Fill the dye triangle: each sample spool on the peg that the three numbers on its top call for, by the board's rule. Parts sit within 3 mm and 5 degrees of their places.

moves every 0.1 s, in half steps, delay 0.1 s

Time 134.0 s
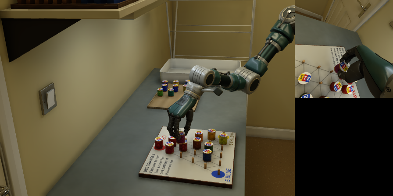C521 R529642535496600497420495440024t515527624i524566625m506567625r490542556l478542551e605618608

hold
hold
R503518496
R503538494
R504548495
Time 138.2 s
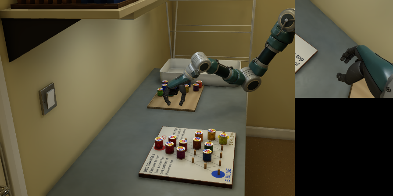C521 R529648627495600500402495518038t515520624i524573625m506574625r490541566l479539559e623634659

R503498620503528501500
R505500619501528502500
R505500619500530500500
R503498620500530500500
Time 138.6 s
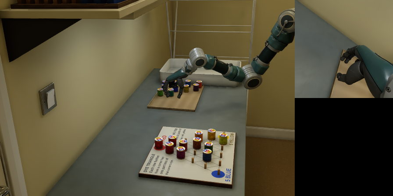C521 R529648651495600502407495537038t515520624i524573625m506574625r490541566l479539559e627634666

R502498618502530499500
R503498620503530501500e501486533
R505498619503530501500
R505500614500528500500
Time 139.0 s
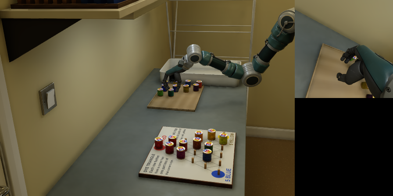C521 R529648675496600503417495555038t515520624i524573625m506574625r490541566l479539559e628632672

R503504602500528500500
R503508580500526500500
R503512553503522501500
R503510528503514501500
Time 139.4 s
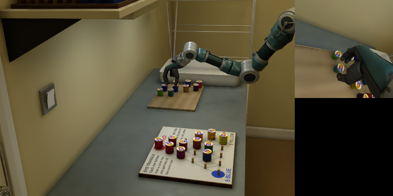C521 R529649696497600503429495570038t515520624i524573625m506574625r490541566l479539559e628630676

R503506510
hold
hold
hold
hold
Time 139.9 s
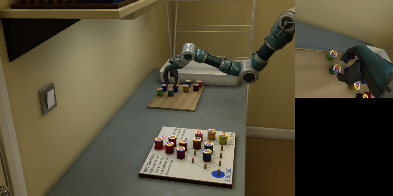C521 R529651699497600504434494574038t515520624i524573625m506574625r490541566l479539559e627630676

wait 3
R501514497
R500530496
R500540496
R504534498
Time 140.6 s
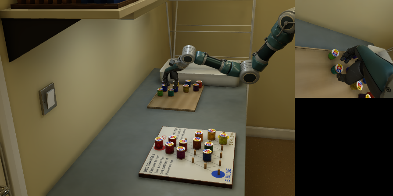C521 R529654699497600504434494574038t515520624i524573625m506574625r490541566l479539559e628630675

R504526498
R504518500
hold
hold
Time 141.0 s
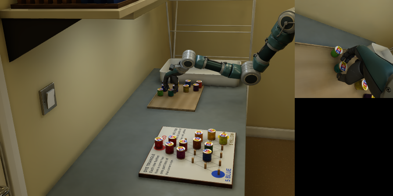C521 R529660699497600504433494574038t515520624i524573625m506574625r490541566l479539559e629631674

R502498499
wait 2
Rt500506500i500495500m500495500
R503498501500498500500t500512500i500490500m500489500
Rt500509500i500492500m500492500
R503498501500498500500t501504499i499499500m500499499
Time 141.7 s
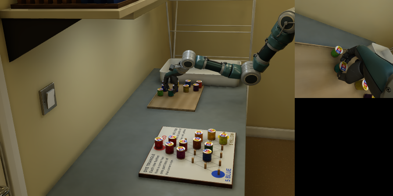C521 R529660699497600504433494574028t515525625i524568625m506569625r490541566l479539559e629632674

R502498499500498500500t501510497i499499499m500497498r500500497l500501498
R502496499500496500500t501514495i499496498m500495497l501500497
R502480499t501512497m500494498r500500497l501500497
R504458498t501513497i499493499m500492498r500500497l501500498
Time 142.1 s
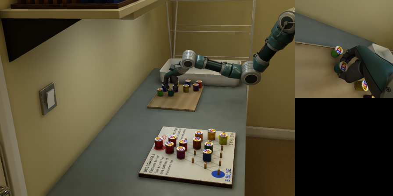C521 R529660699497600504432495573025t515528624i524568625m506568625r490540564l479539557e629631674

R503428494500488500500l500500498e492482524
R506412481500474500500r500500497l500500498e494478532
R511422447500466500500e500488522
R518448412498466501500r500501497l500501498e505502502
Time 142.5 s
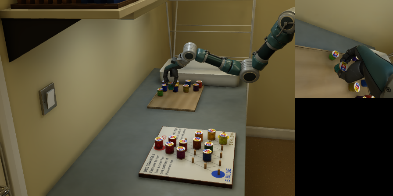C521 R529648697496600504426494567025t515528624i523567625m506568625r490540560l479539555e628629678

R523476387500466500500e512512489
R522490381500466500500e512514485
R522498381500466500500t500513496r500501498l500501498e510514484
R522500381497466499500e507512483
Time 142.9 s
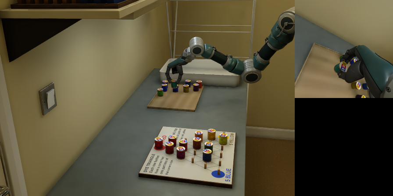C521 R533641678495600504412494548024t515527624i523567625m506568625r490541558l479540553e631630677

R523500380497466499500e502510483
R523498380500468500500t501513497r499501499l500501500
R524500382500468500500
R524498382500466500500
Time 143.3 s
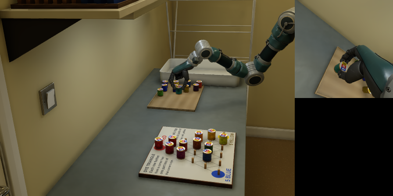C521 R537641654495600502404494526024t515527624i523567625m506568625r490542556l478541551e632633674

R524498382497466499500
R526498381497466499500
R526500381498466501500
R527500382500466500500
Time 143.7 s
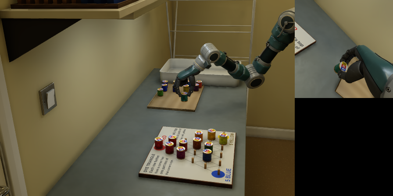C521 R542641630495600501400495504025t515527624i523567625m506568625r490542556l478542551e630634668

R527498382500466500500
R527498382500466500500
R527498382498466501500
R530498383497466499500
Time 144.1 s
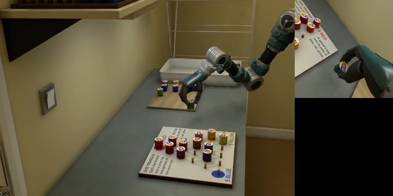C521 R547641606495600500402495480025t515527624i523567625m506568625r490542556l478542551e625635661

R530498383497466499500
R531500382500466500500
R530498383500468500500
R530498383498468501500
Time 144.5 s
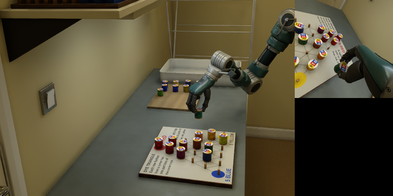C521 R552641583495600498409495458025t515527624i523567625m506568625r490542556l478542551e621635651

R532498384498466501500
R532498384498466501500
R532498384500466500500
R532498384499466498500
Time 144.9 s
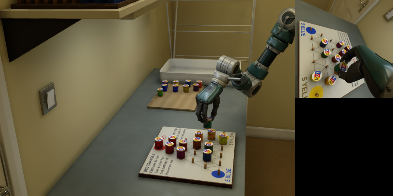C521 R558641559495600497422495438025t515527624i523567625m506568625r490542556l478542551e617634638

R531500394498466501500
R526500408498468501500
R520502434498474501500
R514504457497480499500
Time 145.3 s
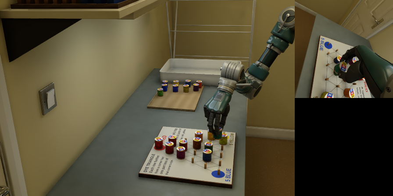C521 R564641538496600497438495422025t515527624i523567625m506568625r490542556l478542551e614631625

R510504479
R505500493500496500500
hold
hold
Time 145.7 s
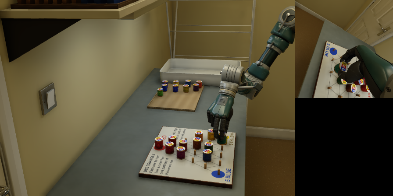C521 R566642532497600496445495416025t515527624i523567625m506568625r490542556l478542551e613630622

hold
hold
hold
R504500503
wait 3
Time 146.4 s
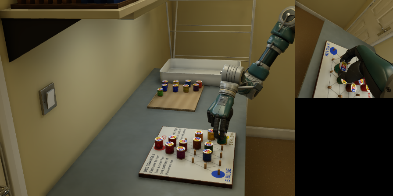C521 R566642532497600496445495416025t515527624i523567625m506568625r490542556l478542551e613630622

R502518499
R504536498
R504546500
R504542500
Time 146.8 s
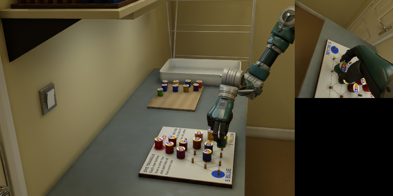C521 R566647532497600496445495416025t515527624i523567625m506568625r490542556l478542551e614630623

R503538501
R504532500
R503526501
R503524501
